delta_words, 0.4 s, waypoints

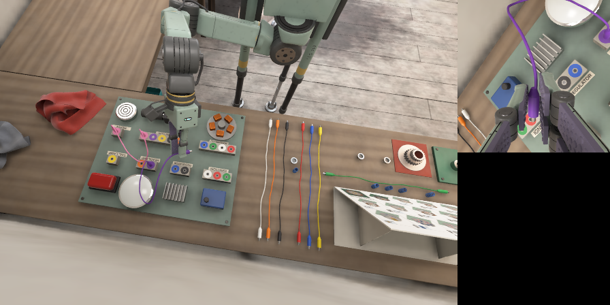R -109 574 221, -10 86 -51, -51 39 77, 11. Base. Camera 772, 4 94 35, 100 -4 0

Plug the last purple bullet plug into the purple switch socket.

R left 101 down 8 away 52 tipnear 7 ccw 20 tipleft 15 close 2 B500500500
